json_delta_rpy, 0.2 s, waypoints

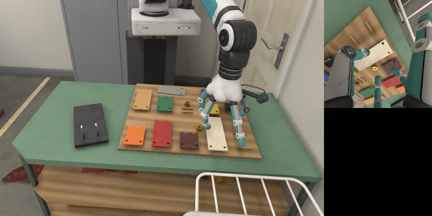R 762 134 95, -1 0 -100, -14 -99 1, 73, tips 0 -45 147, 113 -37 129, 26 36 147, -26 36 147, -111 -36 131. Base. Camera 1319 -119 540, -81 12 -57, 12 99 3

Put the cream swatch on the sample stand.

{"arm": {"position": {"x": 4.0, "y": 3.8, "z": -1.5}, "rotation": {"roll": 0.2, "pitch": -0.4, "yaw": -2.3}, "grip": 0.47, "thumb": {"thumb_x": 0.0, "thumb_y": -0.2, "thumb_z": 0.1}, "index": {"index_x": -0.3, "index_y": 0.5, "index_z": -0.5}, "middle": {"middle_x": -0.3, "middle_y": -0.1, "middle_z": 0.1}, "ring": {"ring_x": 0.2, "ring_y": -0.2, "ring_z": 0.2}, "little": {"little_x": -2.5, "little_y": -1.1, "little_z": -2.6}}}
